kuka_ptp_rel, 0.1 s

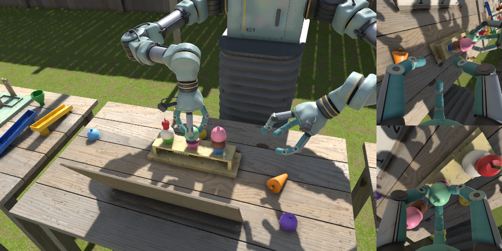R joints 78 33 -76 102 110 -112 -96, 534 -128 128, 17 7 -98, -93 -33 -18, 42, tips 0 -29 146, 25 15 147, -25 14 147. L joints 65 51 -65 105 -101 69 -50, 520 128 160, 17 -69 -70, 17 -68 72, 63, tips 0 39 146, 34 -20 147, -34 -20 147. Torso joints 320. Base. Camera 1128 149 732, -68 -33 -66, -37 93 -8

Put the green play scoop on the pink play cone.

R: PTP_REL {A1 -0.46, A2 -0.03, A3 0.04, A4 -0.19, A5 -0.56, A6 0.27, A7 -0.34}
R: GRIP(27.3)
L: GRIP(62.1)
